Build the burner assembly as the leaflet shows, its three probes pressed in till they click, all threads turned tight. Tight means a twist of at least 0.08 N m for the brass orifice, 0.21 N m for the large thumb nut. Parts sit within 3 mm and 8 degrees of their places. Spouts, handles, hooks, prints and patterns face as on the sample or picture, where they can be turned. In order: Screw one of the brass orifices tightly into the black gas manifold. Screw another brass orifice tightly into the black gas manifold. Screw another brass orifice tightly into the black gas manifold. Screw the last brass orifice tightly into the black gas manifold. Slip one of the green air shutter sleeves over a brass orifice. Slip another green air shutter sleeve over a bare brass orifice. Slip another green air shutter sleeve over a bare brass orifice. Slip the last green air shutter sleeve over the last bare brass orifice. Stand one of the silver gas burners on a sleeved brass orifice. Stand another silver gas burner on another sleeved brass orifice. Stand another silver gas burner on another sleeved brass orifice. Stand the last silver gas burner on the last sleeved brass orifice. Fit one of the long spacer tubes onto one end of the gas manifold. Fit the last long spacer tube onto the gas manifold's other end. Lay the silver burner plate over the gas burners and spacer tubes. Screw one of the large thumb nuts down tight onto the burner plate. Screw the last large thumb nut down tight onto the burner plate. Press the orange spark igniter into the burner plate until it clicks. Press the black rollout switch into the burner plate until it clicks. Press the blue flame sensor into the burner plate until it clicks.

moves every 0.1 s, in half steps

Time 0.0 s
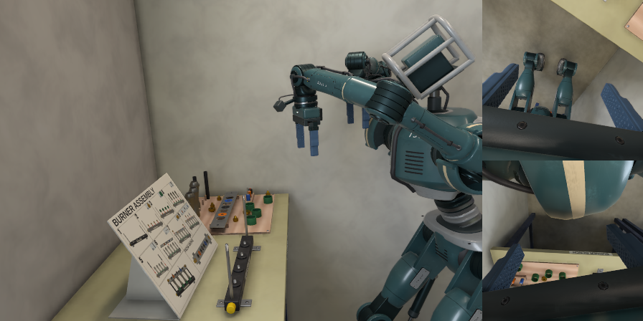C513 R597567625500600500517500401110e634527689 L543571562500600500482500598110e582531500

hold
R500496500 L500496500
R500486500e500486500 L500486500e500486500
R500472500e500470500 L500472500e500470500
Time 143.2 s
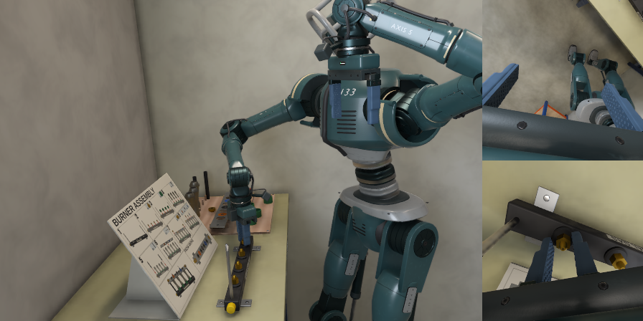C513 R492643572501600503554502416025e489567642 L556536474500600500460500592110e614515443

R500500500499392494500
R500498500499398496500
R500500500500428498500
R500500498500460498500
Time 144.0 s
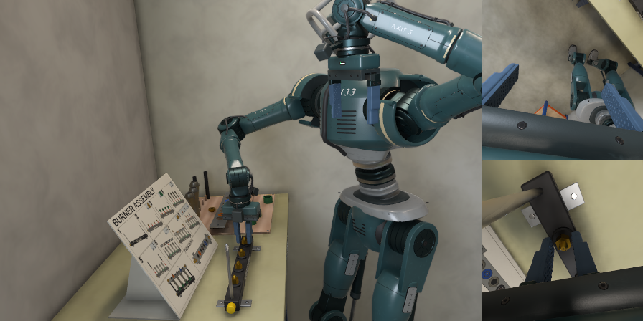C513 R492643572502600503595500468025e487563641 L556536474500600500460500592110e614515443

hold
hold
hold
hold
hold
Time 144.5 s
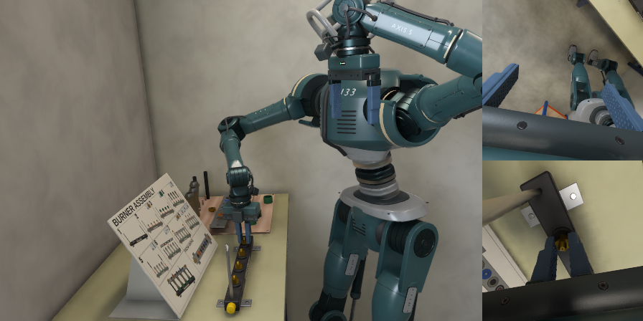C513 R492643572502600503595499468016e487563641 L556536474500600500460500592110e614515443

R498500500499544504500
R498500500501588504500
R498500500501606504500
R498500500501606506500
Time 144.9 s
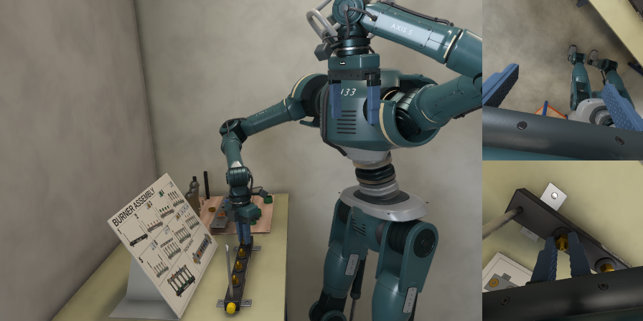C513 R492643572502600503559501420016e488566642 L556536474500600500460500592110e614515443

R498500502503608507500
R498500502503608507500
R498500502503608507500
R498500502503608507500
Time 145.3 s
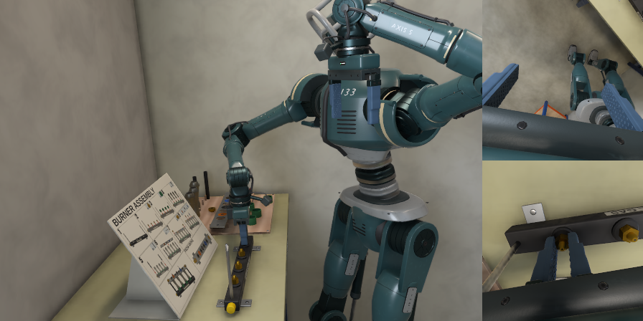C513 R492643572502600503484503401016e490570643 L556536474500600500460500592110e614515443

R498500502503608507500
R500500502503606505500
R500500502503606505500
R500500502503606505500
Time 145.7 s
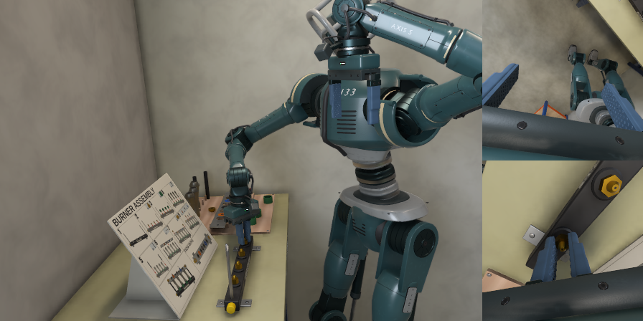C513 R492643572501600503419503441016e493574644 L556536474500600500460500592110e614515443

R500500502503608505500
R500500502501608504500
R500500502501608504500
R500502502503608505500
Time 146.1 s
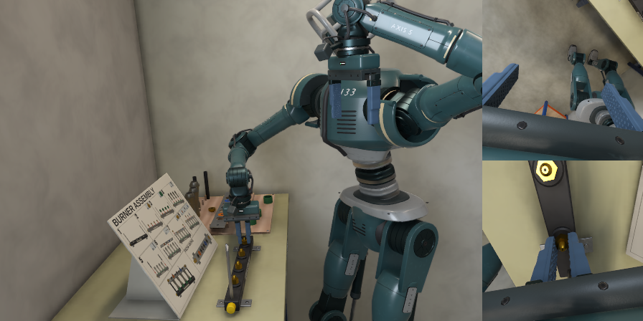C513 R492643572502600503400502507016e496579644 L556536474500600500460500592110e614515443

R500502502503608505500
R500502502503608507500
R500502502503606507500
R500502502503606505500
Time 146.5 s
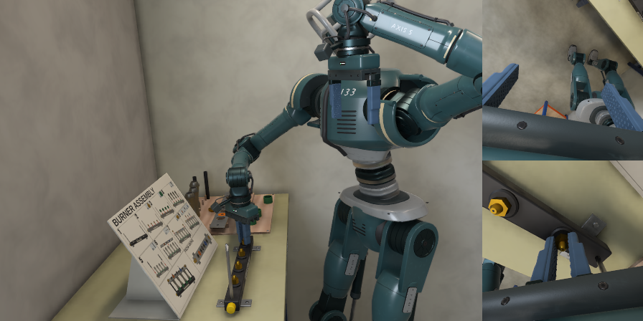C513 R492643572502600503443499582016e499584644 L556536474500600500460500592110e614515443

R500502502503608505500
R502502502503608505500
R502502502505606505500
R502502502505608505500
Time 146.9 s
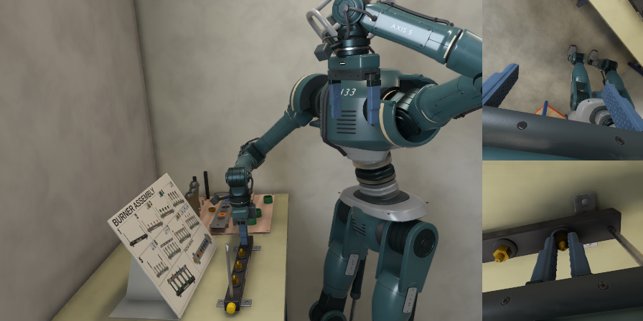C513 R491643572502600503518497598016e503590644 L556536474500600500460500592110e614515443

R502502502503608505500
R502502502503602505500
R502502502503572503500
R502502502504540501510
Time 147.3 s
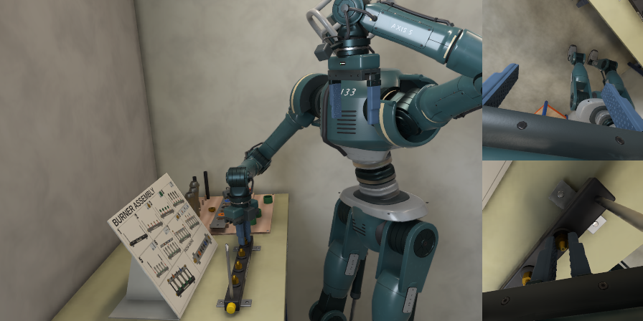C513 R491643572501600502572498569016e508595643 L556536474500600500460500592110e614515443

R502502502502516500509e498498498
hold
hold
R500500498500492498500
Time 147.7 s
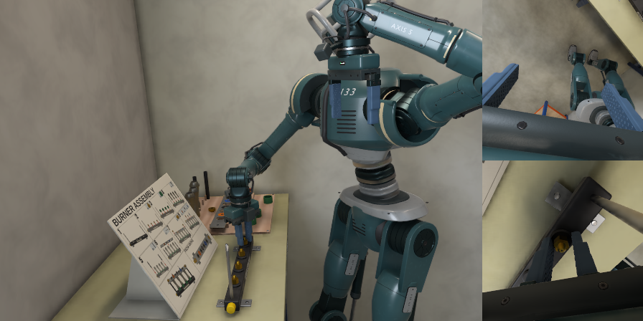C513 R492643572501600503575497566025e508595643 L556536474500600500460500592110e614515443

R500500498500454498500
R500500498499414496500
R500498500499394496500
R500498500499388496500
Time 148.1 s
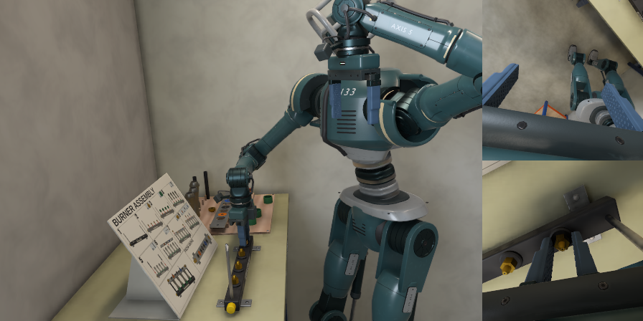C513 R492643572501600504522496597025e504591643 L556536474500600500460500592110e614515443

R500500500499388496500
R500500500499390496500
R498500500499390496500
R498500500499388494500
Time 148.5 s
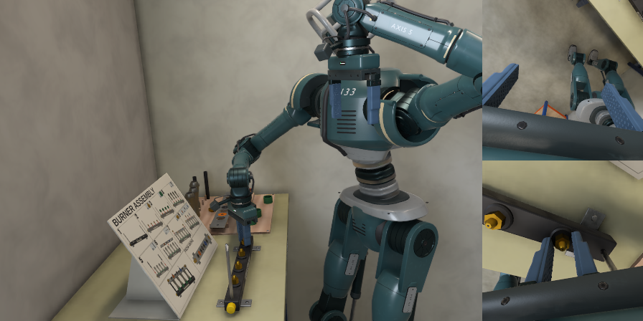C513 R492643572501600504444497583025e499585644 L556536474500600500460500592110e614515443

R500500500499388494500
R500500500499390496500
R500500500499390496500
R500500500499388496500
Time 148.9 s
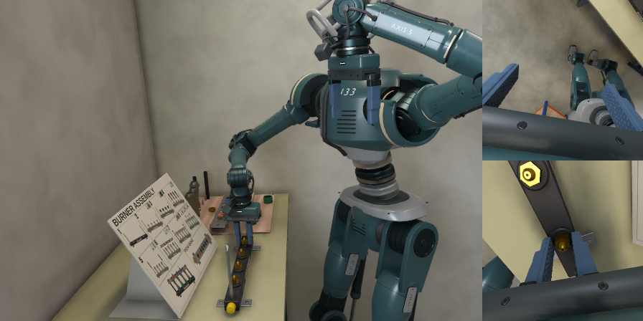C513 R492643572501600504401500515025e496579644 L556536474500600500460500592110e614515443

R500498500499388494500
R500498500499390494500
R498500500499388496500
R500500500499388496500
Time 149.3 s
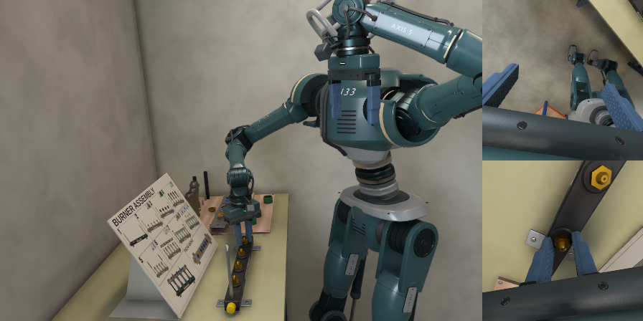C513 R492643572501600503422503438025e493575643 L556536474500600500460500592110e614515443

R500500500499388496500
R500500500499390494500
R500500500501390494500
R500500500499394496500
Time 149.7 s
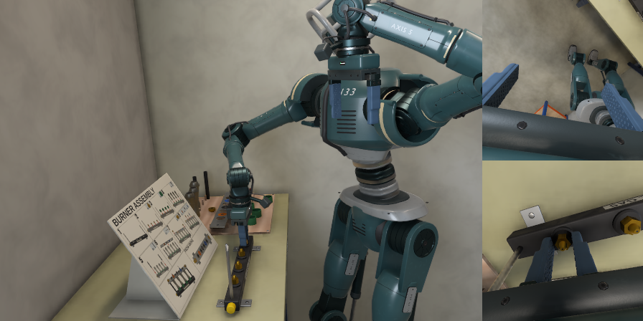C513 R492643572501600503491504400025e490570643 L556536474500600500460500592110e614515443

R500500500498424498500
R500500500500458498500
R500500500
R498500500500496500500
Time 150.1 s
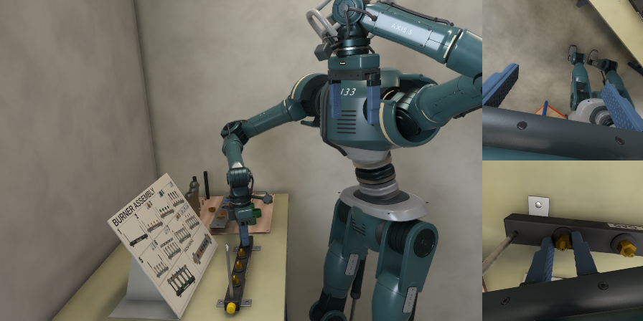C513 R492643572501600503519503402025e489568642 L556536474500600500460500592110e614515443

hold
R500500500500500500475
hold
hold
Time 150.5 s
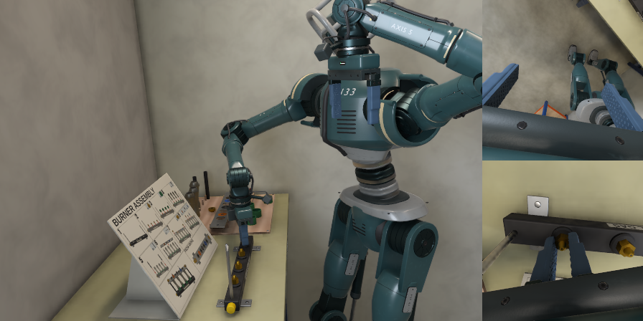C513 R492643572501600503520503402017e489568642 L556536474500600500460500592110e614515443

hold
hold
hold
R500500500500524502500
R500500500502566502500
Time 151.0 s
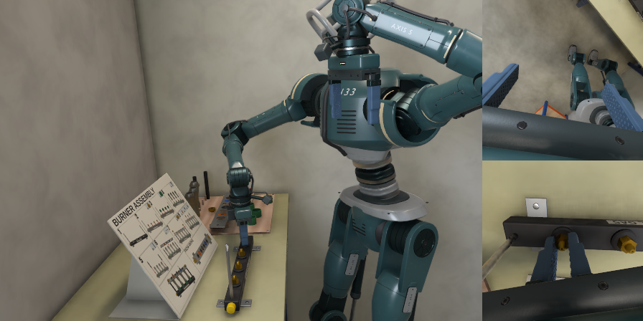C513 R492643572501600503507503400016e490569642 L556536474500600500460500592110e614515443

R500500500501596504500
R500500500501606504500
R500500500501608504500
R500500500503608505500
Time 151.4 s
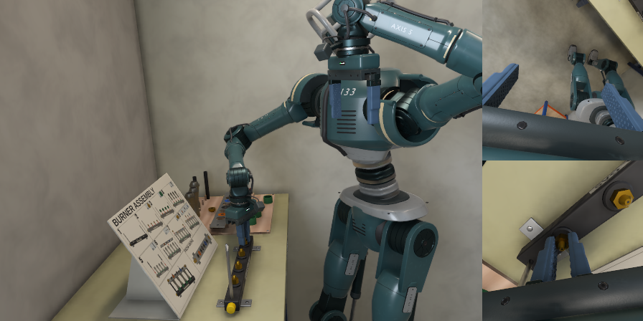C513 R492643572501600503435503424016e492573644 L556536474500600500460500592110e614515443

R500500500503608505500
R500500500501608504500
R500500500501608504500
R500500500501608504500
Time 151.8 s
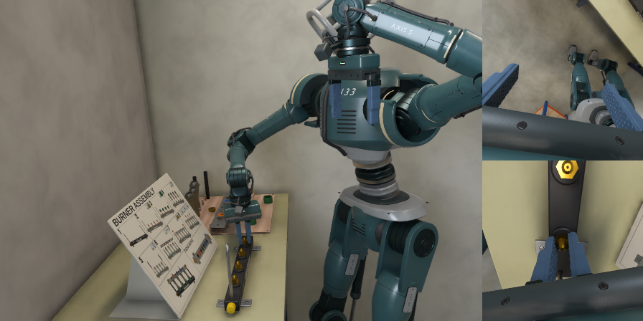C513 R492643572502600503400502494016e494577644 L556536474500600500460500592110e614515443

R500500500501608504500
R500500500501608506500
R500500500503608507500
R500500500503608505500
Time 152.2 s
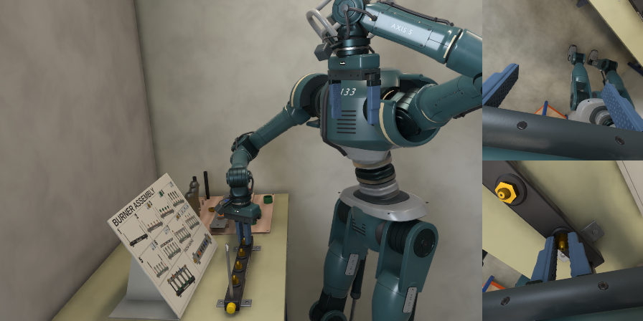C513 R492643572502600503426499567016e498582644 L556536474500600500460500592110e614515443

R500500500503608505500
R500502500503608507500
R500502500503608507500
R500502502503608505500
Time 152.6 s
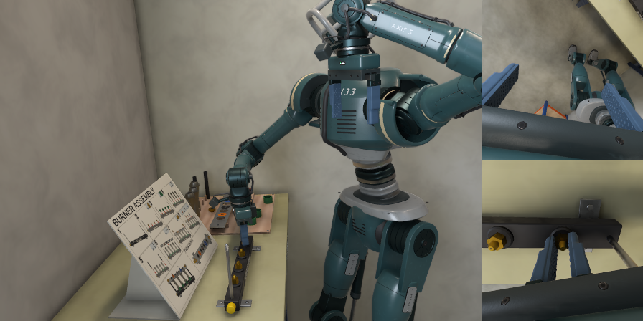C513 R492643572502600503486497599016e502588644 L556536474500600500460500592110e614515443

R500502502503590505500
R500502502503556503500
R500502502502528502500
hold
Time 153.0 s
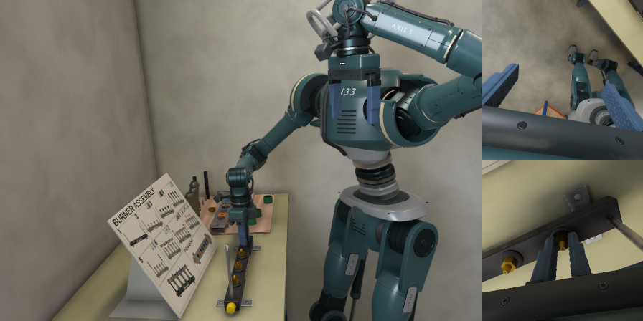C513 R492643572501600502533497595016e505591644 L556536474500600500460500592110e614515443

R500502502502502500500
hold
hold
R500502502504540501500
R500502502503576503500
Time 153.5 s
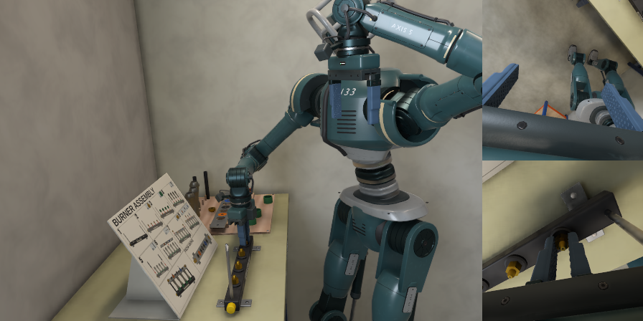C513 R492643572501600503550497587016e505592643 L556536474500600500460500592110e614515443

R502502502503568503500
R502502502502540500500
R502502502502520498500
hold
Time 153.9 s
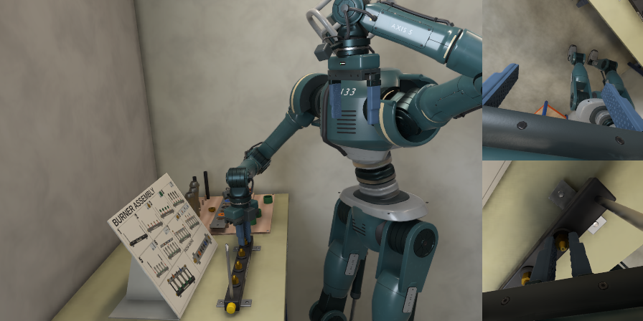C513 R491643572501600503570497572018e507594643 L556536474500600500460500592110e614515443

hold
R502500502502502500510
R502500502502502500508
hold
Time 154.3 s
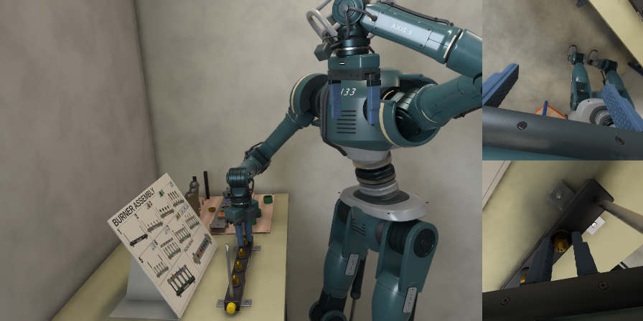C513 R492643572501600503570497571026e508594643 L556536474500600500460500592110e614515443

hold
hold
hold
hold
R500486500
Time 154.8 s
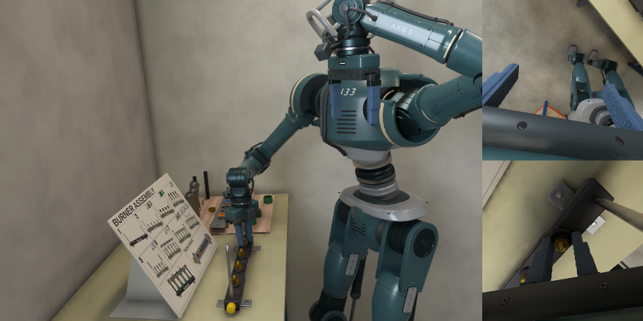C513 R492643572501600504571497571026e508594643 L556536474500600500460500592110e614515443

R500466500e485484503
R498438500e464460506
R500414502500498500528e449438507
R499400506500496500500e443422510
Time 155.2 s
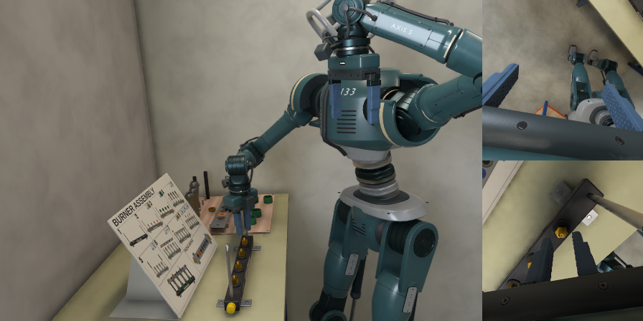C513 R492631572501600504570497571031e501587643 L556536474500600500460500592110e614515443

R500396508498494498500e446412513
R501398515498492498500e453408516
R502404521500486498500e463406521
R503430531500478500500e478416534
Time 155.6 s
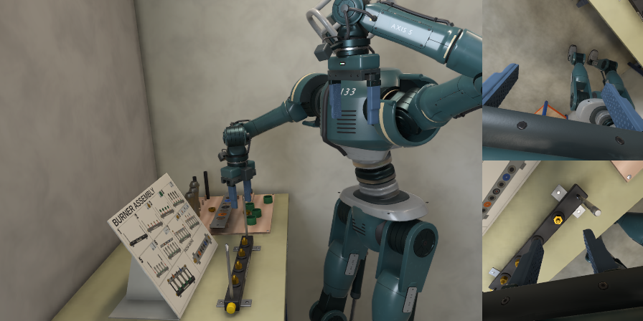C513 R492609575501600503566497575054e491567647 L556536474500600500460500592110e614515443

R504456546500468500500e499438551
R507480571498454498500e525460575
R509492592499442496500
R510502596498438498500
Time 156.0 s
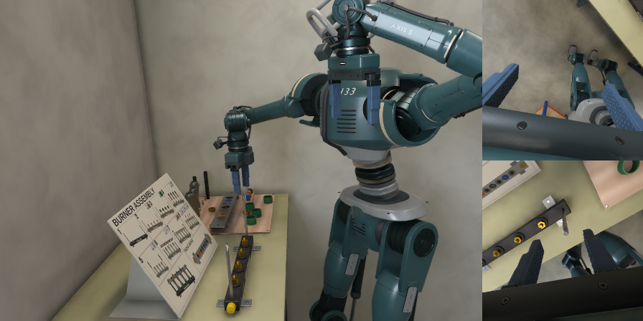C513 R493603590501600502538497592054e495557662 L556536474500600500460500592110e614515443

R509512590498440500500
R507536581498446500500
R506558575498450498500
R507572571500452498500
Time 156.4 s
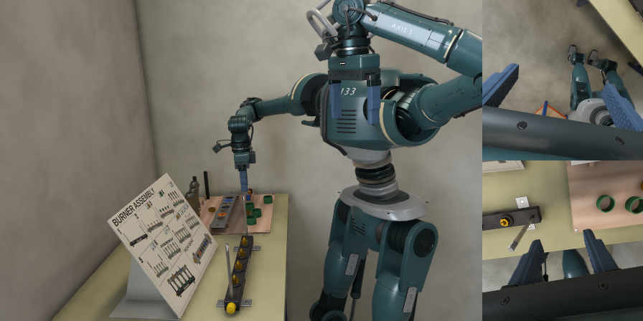C513 R495610607501600501498499600054e509551680 L556536474500600500460500592110e614515443

R507576571500452500500
R507576573498452500500
R507576573498452500500
R507574569500454502500
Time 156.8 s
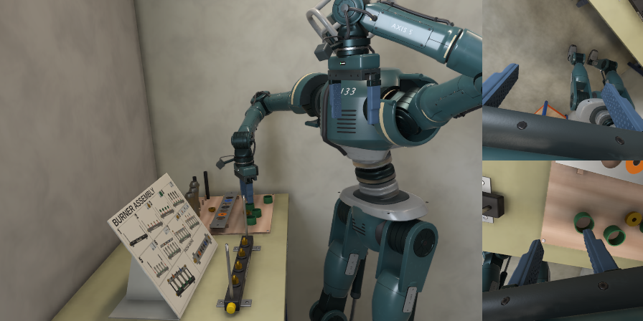C513 R497624621501600500468500595054e520546689 L556536474500600500460500592110e614515443

R507570563500458502500
R506554540500472500500
R502538519500488500500
R499520504
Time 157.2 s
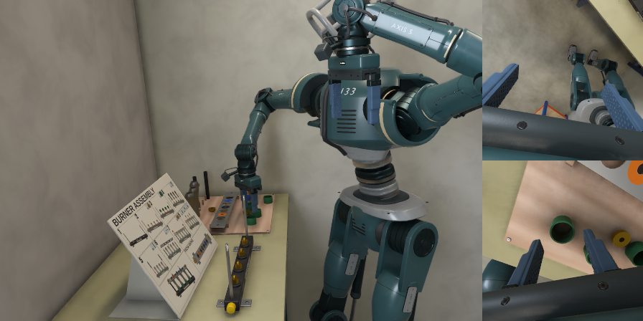C513 R498638632500600500445500584054e523545691 L556536474500600500460500592110e614515443

hold
R500500500500500500500
hold
R500502500
R502510498
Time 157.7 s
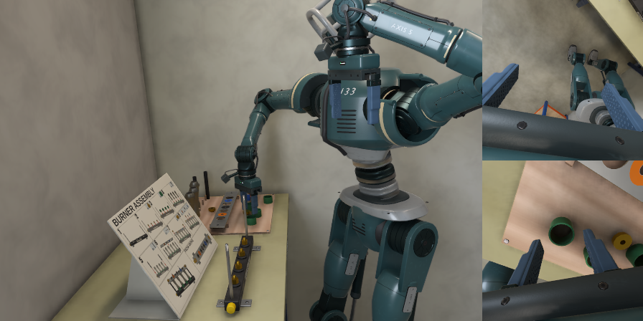C513 R498639632500600499445500584054e523545690 L556536474500600500460500592110e614515443

R502520498
R502532498
R502540498498502500500
R502534500
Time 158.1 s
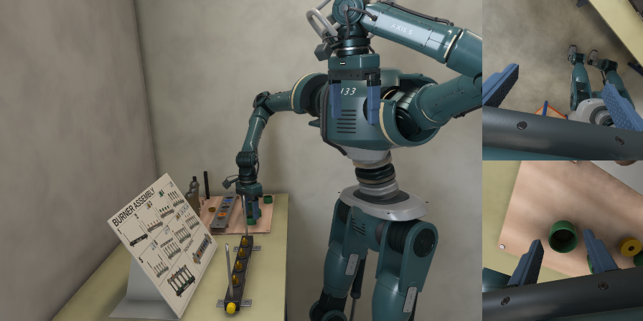C513 R498646632500600499446501584054e521549689 L556536474500600500460500592110e614515443

R500524500500500500500
R500514500
R500508500
hold
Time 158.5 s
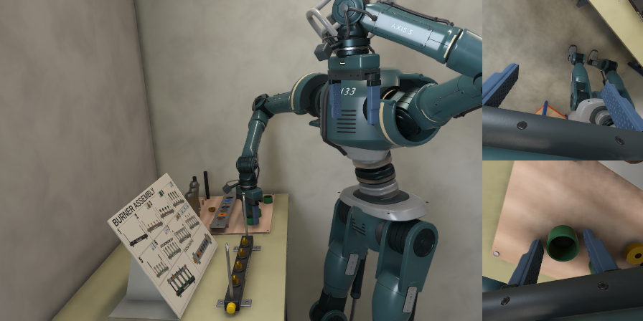C513 R498649632500600499446501584054e521551688 L556536474500600500460500592110e614515443

hold
R498500500500500500460
R498500500500500500460
R500498500500500500460
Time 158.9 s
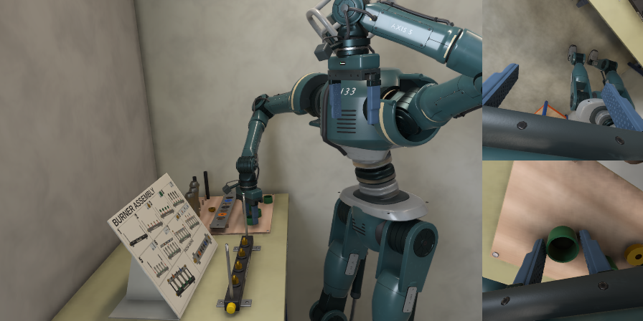C513 R498649632500600499446501584041e520551688 L556536474500600500460500592110e614515443

R500498500500500500460
R500500500500500500463
hold
hold
hold
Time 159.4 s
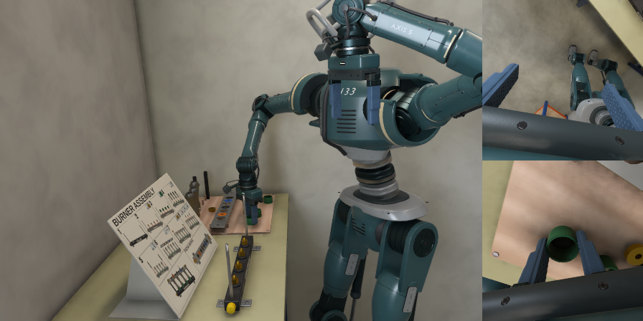C513 R498649632500600499446501584037e520551688 L556536474500600500460500592110e614515443

R500484498
R499464494
R497442475
R494426454
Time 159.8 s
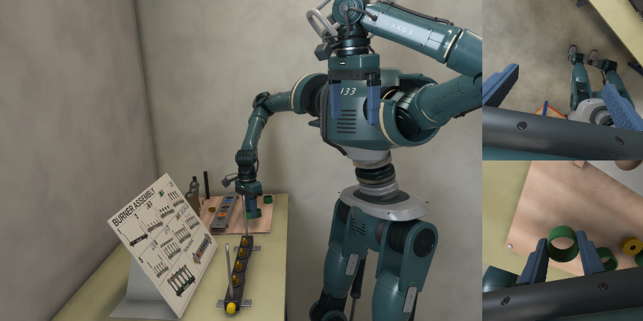C513 R498640628500600499446501584037e521548689 L556536474500600500460500592110e614515443

R491416439
R491416430
R493418429
R493418429
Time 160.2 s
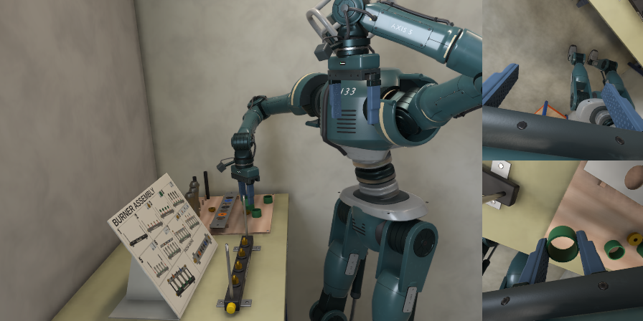C513 R496622614500600499445501584037e516551685 L556536474500600500460500592110e614515443

R491418430
R491420428e443512453
R493426431
R492438433
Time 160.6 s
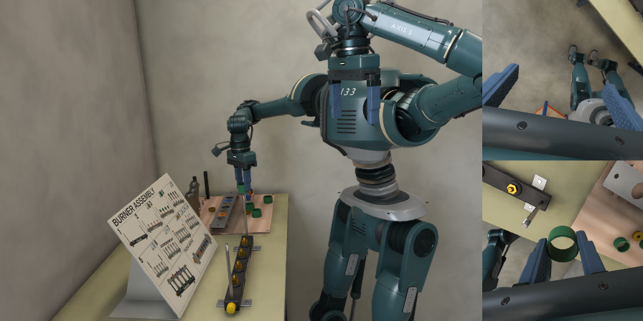C513 R494606599501600499445501584037e504554675 L556536474500600500460500592110e614515443

R490462422
R489488410
R489510401
R488520395
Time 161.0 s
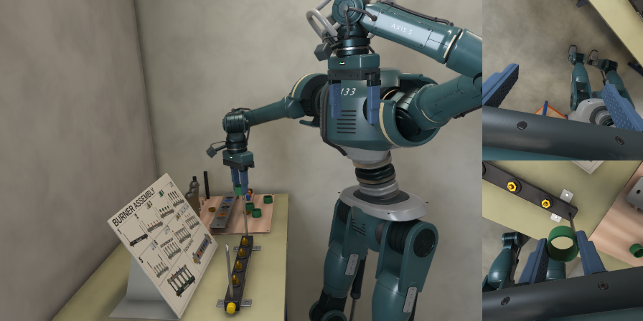C513 R492604579501600500445501584037e492559656 L556536474500600500460500592110e614515443

R490528395
R490534397
R488538397
R488538397
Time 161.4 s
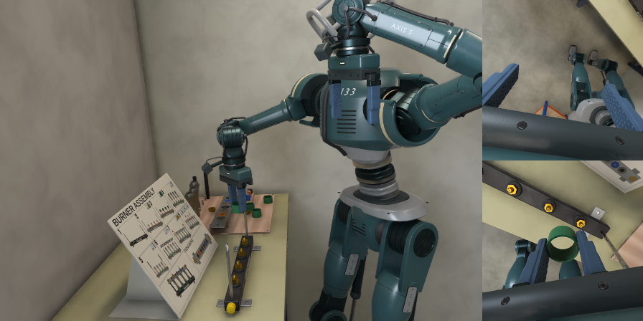C513 R490610560501600500445501584037e486565634 L556536474500600500460500592110e614515443

R489540399
R489540399
R487540399
R487538399
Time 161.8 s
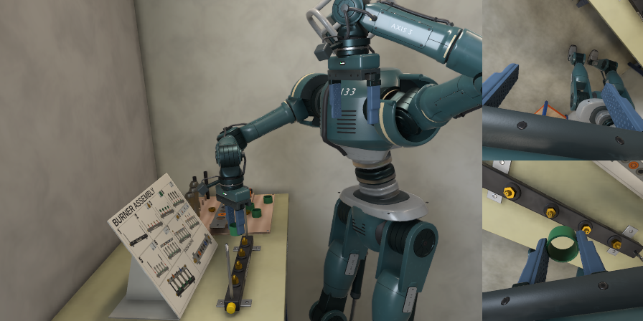C513 R487620536501600500445501584037e487568613 L556536474500600500460500592110e614515443

R487540399
R489540401
R488548414
R491556430
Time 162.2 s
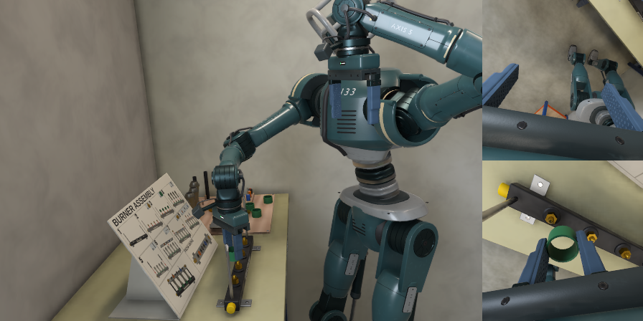C513 R484629516501600500445501584037e493569591 L556536474500600500460500592110e614515443

R494554460
R495542487
R496526501
hold
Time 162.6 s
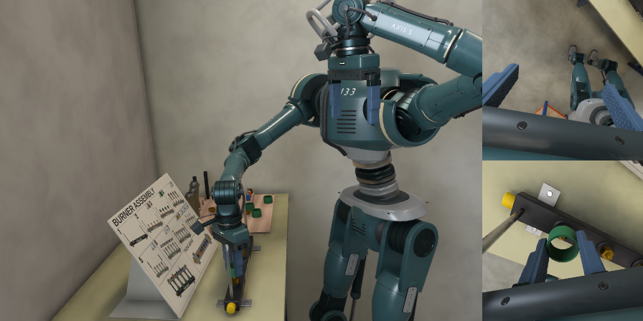C513 R484636512501600499445501584037e498571585 L556536474500600500461500592110e614515443

hold
R500500500
R500502500
R500512500
R500522500
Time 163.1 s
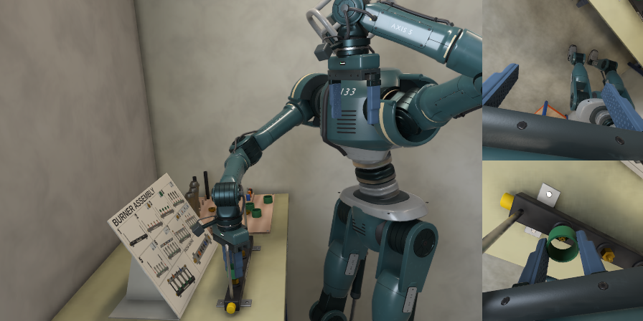C513 R484638512501600499446501584037e498572585 L556536474500600500460500592110e614515443

R500528500
R500528500
R500524500
R500518500
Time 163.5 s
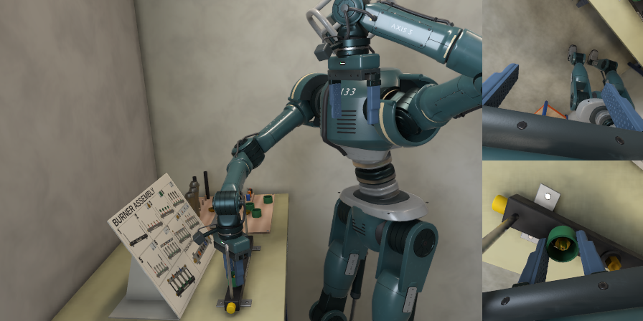C513 R484643512501600499445501584037e500574584 L556536474500600500460500592110e614515443

R500510500
hold
hold
R500502500500500498513
hold
